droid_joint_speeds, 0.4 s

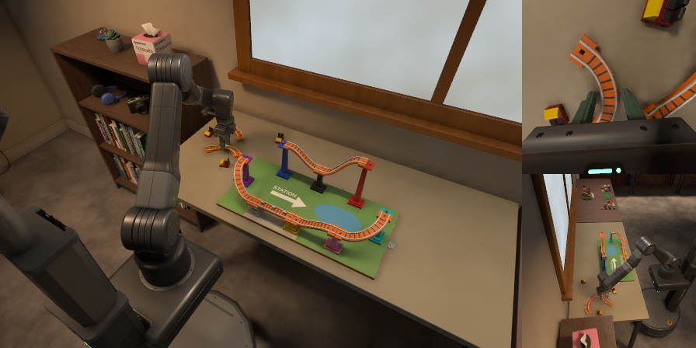R joints -23 57 66 5 57 -83, 633 194 825, -4 7 -100, 97 23 -2, 42. Torso joints 437. Base. Camera -219 -522 1706, 61 38 -70, 51 -86 -2

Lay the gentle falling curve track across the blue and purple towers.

[0.00, 0.03, 0.00, 0.00, -0.02, -0.02, 0.96, 0.000, 0.000, 0.000, 0.000]
